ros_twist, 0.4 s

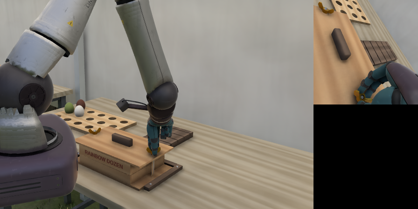R 411 180 97, 2 1 -100, 34 94 2, 8, tips 14 34 124, 24 59 125, 6 56 125, -10 43 56, -22 42 51. Base. Camera 69 -653 515, 37 88 -29, 93 -37 3

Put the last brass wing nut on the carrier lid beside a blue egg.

twist: {linear: {x: 0.003, y: 0.012, z: 0.008}, angular: {x: -0.02, y: 0.02, z: -0.01}}
gripper: {position: 0.044}
thumb: {thumb_x: 0.001, thumb_y: -0.056, thumb_z: 0.000}
index: {index_x: 0.000, index_y: 0.047, index_z: 0.001}
middle: {middle_x: 0.000, middle_y: 0.053, middle_z: 0.001}
ring: {ring_x: 0.000, ring_y: -0.005, ring_z: 0.008}
little: {little_x: 0.000, little_y: -0.002, little_z: 0.005}
cmd_vel: {linear: {x: 0.000, y: 0.000}, angular: {z: 0.000}}
